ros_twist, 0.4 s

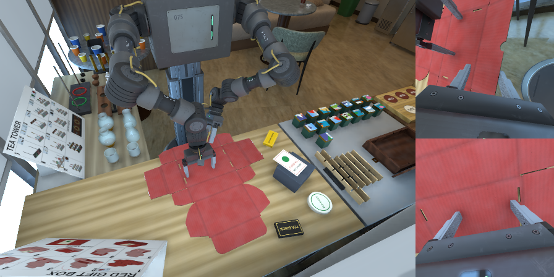R 525 -116 16, 14 1 -99, 5 -100 0, 109. L 381 -25 29, 51 -43 -75, -84 -4 -54, 61. Base. Camera 1017 -265 787, -63 23 -74, 34 94 1

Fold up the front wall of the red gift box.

right_twist: {linear: {x: 0.001, y: -0.001, z: -0.002}, angular: {x: 0.00, y: 0.00, z: 0.00}}
right_gripper: {position: 0.110}
left_twist: {linear: {x: 0.099, y: 0.008, z: 0.099}, angular: {x: -0.02, y: 0.31, z: 0.00}}
left_gripper: {position: 0.060}
cmd_vel: {linear: {x: 0.000, y: 0.000}, angular: {z: 0.000}}
